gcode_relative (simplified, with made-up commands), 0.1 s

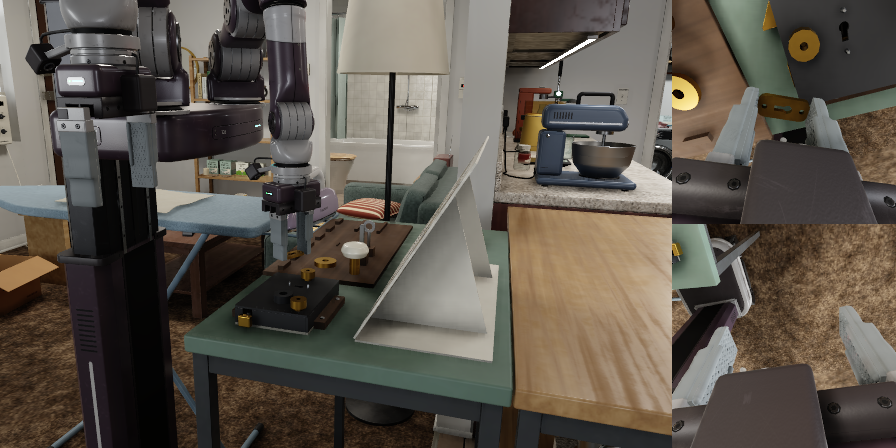R 189 -478 248, 1 1 -100, 0 -100 -1, 94. L 276 -113 73, 0 1 -100, -56 -83 0, 45. Base. Camera 532 -983 352, -19 95 -25, 98 20 1

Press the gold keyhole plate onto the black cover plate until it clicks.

T2 G91 G1 X2.6 Y-5.4 Z-0.2 A-0.1 B0.2 C9.8 S34.6
